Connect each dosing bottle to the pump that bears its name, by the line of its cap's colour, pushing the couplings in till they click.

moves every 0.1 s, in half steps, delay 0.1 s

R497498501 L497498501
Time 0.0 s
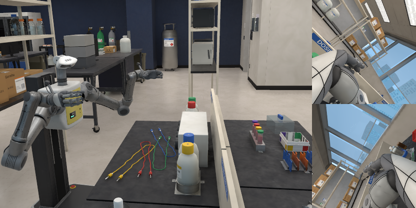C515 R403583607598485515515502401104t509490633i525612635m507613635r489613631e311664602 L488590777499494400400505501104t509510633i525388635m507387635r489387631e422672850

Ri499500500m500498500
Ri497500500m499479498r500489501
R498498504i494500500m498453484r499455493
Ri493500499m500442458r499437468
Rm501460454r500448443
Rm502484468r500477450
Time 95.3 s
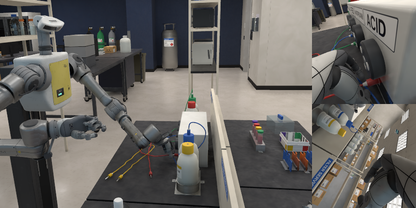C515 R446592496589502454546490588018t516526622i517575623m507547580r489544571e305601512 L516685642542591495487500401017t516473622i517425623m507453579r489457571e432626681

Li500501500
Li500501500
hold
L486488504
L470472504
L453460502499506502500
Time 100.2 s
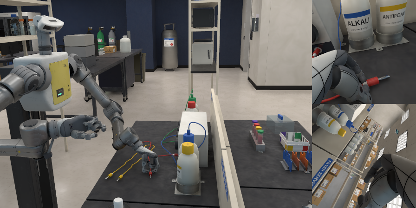C515 R446592496589502454546490588018t516526622i517575623m507547580r489544571e306601512 L484693609503591459400500495000t518460622i519439624m507453580r489457571e424637711

Lt501487495i502511494m500500496
Lt501488496r500500497
Lt501491497i502508496m500500497r500500497
Lt500495498i500505498m500500497r500500497
Lt500496499i500504499m500500497r500500497
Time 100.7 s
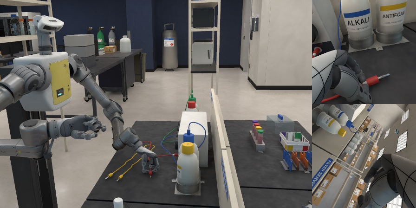C515 R446592496589502454546490588018t516526622i517575623m507547580r489544571e306601512 L484694609502591459400500495000t518459621i520439623m507453574r489457566e424637710

Lt500496499m500500497r500499497
Lt500495498i501505498m500500497r500499497
L499494502t500493498i501506497m500500497r500499497
L499470502t500492497i501508496m500500497r500499498
L499440502501500498500t500495498i500504498m500499497r500499498
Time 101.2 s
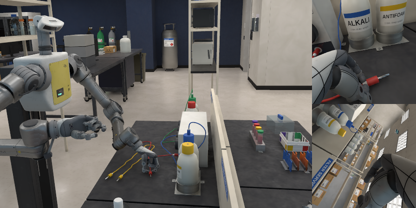C515 R446592496589502454546490588018t516526622i517575623m507547580r489544571e306601512 L484691609502591459400500495000t518459622i519439623m507453570r489455562e425636711

L499412502506504497500i501504498r500499499e534472509
L497394501511510492500t500494498i501505498r500499499e548460508
L498384499516514488500t500493498i501507497e553454504
L501386507519516486500t500492497i501508496e553450504
L509392525519516486500t501491497i502509496e552444517
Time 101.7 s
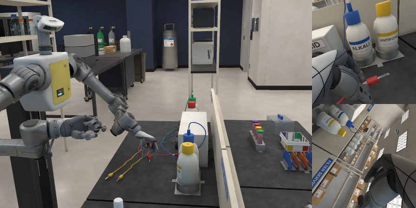C515 R446592496589502454546490588018t516526622i517575623m507547580r489544571e306601512 L484668609506594466400507502000t518459622i519439623m507452568r489454560e433630713

L516402550520516484500t501489496i502510495e550440539
L522418572522518485500t501488496i502511495
L526434585522518485500t501488495
L530448594523520483500t501488495e522440581
L533458598523520483500t501488495i502512494e515438586
